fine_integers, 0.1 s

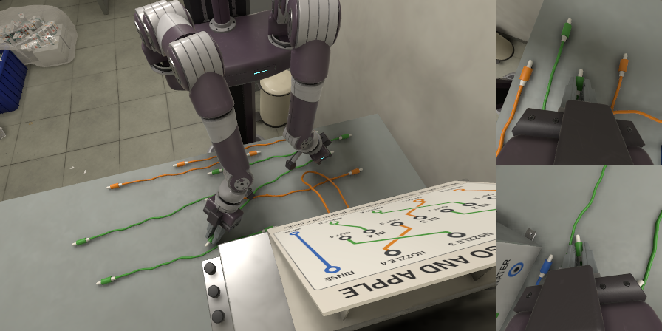R 562 -183 879, 35 -47 -81, -81 -59 -1, 15. L 390 230 879, -9 57 -82, 99 16 0, 15. Base. Camera 779 -108 1625, -48 9 -87, 25 97 -4
56232,-18286,87893,24558,-12497,7956,1456,38994,22986,87916,-17028,-19880,-5378,1455,0,0,0

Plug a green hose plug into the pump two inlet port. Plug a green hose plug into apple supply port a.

54804,-17969,91537,24549,-12500,7944,0,38978,22698,91558,-17004,-19859,-5358,48,14,4,-1
